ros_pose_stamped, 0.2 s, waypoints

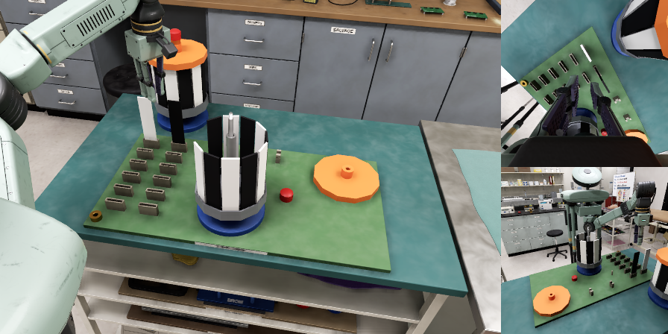R 781 68 218, 2 5 -100, 90 -44 -1, 21. Base. Camera 43 -368 693, 73 19 -65, 27 -96 3
pose: {position: {x: 0.7811, y: 0.0684, z: 0.2180}, orientation: {x: -0.847, y: -0.530, z: -0.019, w: 0.015}}
gripper: {position: 0.0210}
base: {forward: 0.0000, left: 0.0000, turn_left: 0.000}

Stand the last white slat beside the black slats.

pose: {position: {x: 0.7977, y: 0.0994, z: 0.2050}, orientation: {x: -0.737, y: -0.676, z: -0.007, w: 0.008}}
